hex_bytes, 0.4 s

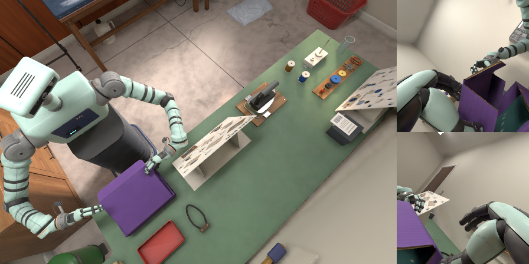R -480 904 5, 70 65 31, 67 -74 3, 58, tips 13 4 105, 18 75 106, 3 74 105. L -272 955 175, -48 57 -66, 42 81 40, 48, tips 13 -9 104, 18 -70 105, 3 -70 105. Base. Camera 1078, -4 93 36, 100 5 0

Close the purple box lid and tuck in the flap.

8F48EE81A8EE7AEB6147D8008008008008008008008008008008008008008008006C48008008007FA81980A800800800800800800
